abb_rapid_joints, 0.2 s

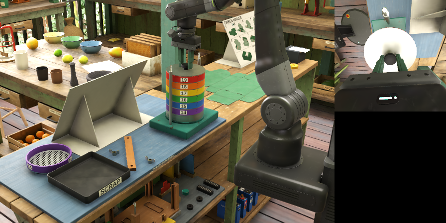R joints 9 25 83 0 72 85, 510 -135 278, 0 0 -100, 100 -7 0, 33. Torso joints 528. Camera -261 1218 796, 49 -77 -42, -84 -54 0
MoveAbsJ [8.7,25.0,82.7,0.1,72.2,85.1], vmax, fine, tool0;
g_MoveTo 32.8;
Set_torso [527.8];

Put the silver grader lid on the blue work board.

MoveAbsJ [8.7,24.7,82.1,0.0,73.1,85.1], vmax, fine, tool0;
g_MoveTo 1.4;
